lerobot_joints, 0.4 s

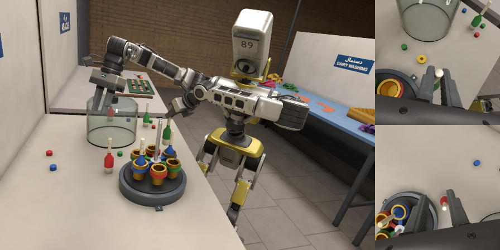R joints 122 54 -109 83 -82 82 28, 547 -338 278, 34 0 -94, -1 -100 0, 30. L joints 101 3 -91 99 -69 44 -14, 295 -213 231, -19 -68 -71, -96 26 0, 12. Torso joints 331. Base. Camera 1072 220 571, -84 -38 -39, -46 87 16
{"right_j1.pos": 122.2, "right_j2.pos": 53.6, "right_j3.pos": -109.5, "right_j4.pos": 82.7, "right_j5.pos": -81.6, "right_j6.pos": 81.7, "right_j7.pos": 27.8, "right_grip.pos": 27, "left_j1.pos": 101.3, "left_j2.pos": 2.9, "left_j3.pos": -90.6, "left_j4.pos": 98.7, "left_j5.pos": -68.7, "left_j6.pos": 44.1, "left_j7.pos": -14.1, "left_grip.pos": 11, "t1.pos": 331.3, "forward.pos": 0.0, "left.pos": 0.0, "turn_left.pos": 0.0}

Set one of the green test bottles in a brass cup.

{"right_j1.pos": 122.2, "right_j2.pos": 53.6, "right_j3.pos": -109.5, "right_j4.pos": 82.7, "right_j5.pos": -81.6, "right_j6.pos": 81.7, "right_j7.pos": 27.8, "right_grip.pos": 27, "left_j1.pos": 101.5, "left_j2.pos": 16.6, "left_j3.pos": -83.0, "left_j4.pos": 102.9, "left_j5.pos": -60.3, "left_j6.pos": 55.2, "left_j7.pos": -23.5, "left_grip.pos": 0, "t1.pos": 331.3, "forward.pos": 0.0, "left.pos": 0.0, "turn_left.pos": 0.0}
